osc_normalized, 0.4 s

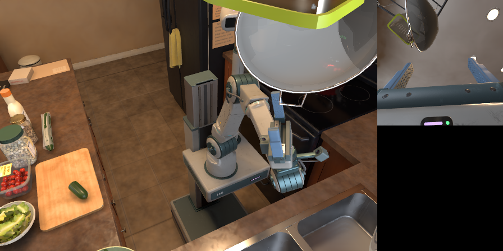R 485 -125 1494, -13 -24 96, -77 63 5, 110. Camera 843 -468 1875, -70 28 -66, 41 91 -5

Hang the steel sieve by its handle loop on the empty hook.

done
